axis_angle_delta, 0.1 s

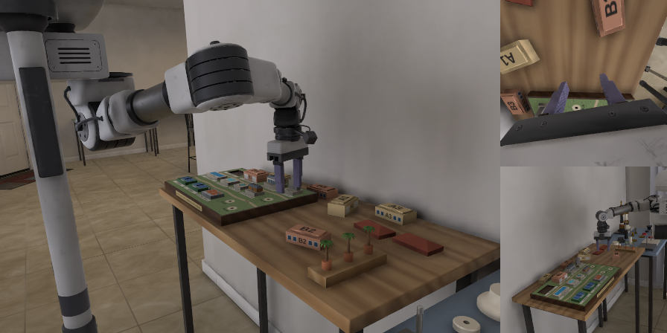R 643 -113 922, 0 0 -100, -97 -25 -1, 59. Base. Camera 97 -851 1178, 49 84 -21, 86 -51 -5

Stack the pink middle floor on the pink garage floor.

position: -1.6 -4.7 -1.6; rotation: 0.00 0.00 1.00 2.0
base: 0.0 0.0 0.0
